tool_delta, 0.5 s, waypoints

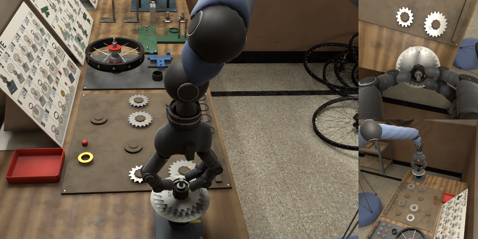R 30 602 539, 1 100 1, 96 -1 27, 29, tips 0 -28 158, 15 23 160, -15 24 160. Base. Camera 728, 3 62 79, 100 -4 0

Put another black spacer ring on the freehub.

R500500508500500500485t500503499i500498500m500498499 B500500500
